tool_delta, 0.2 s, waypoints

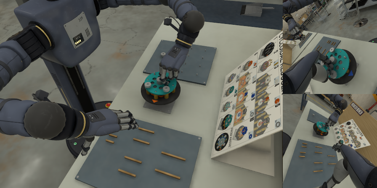R -142 516 328, 0 100 1, 77 0 64, 96, tips 15 -26 115, 21 119 115, 4 121 117, -12 121 113, -28 117 92. L 51 592 629, -1 100 -1, 73 1 68, 0, tips 11 -47 117, 22 -56 123, 5 -69 126, -10 -41 63, -22 -39 56. Base. Camera 707, -7 73 68, 100 9 0

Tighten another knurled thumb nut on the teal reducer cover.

R502502499500500500500t500500500m500500500l500500500 L502508500499500499547t507539507i502481502m501498500r500500502l501500502 B500500500
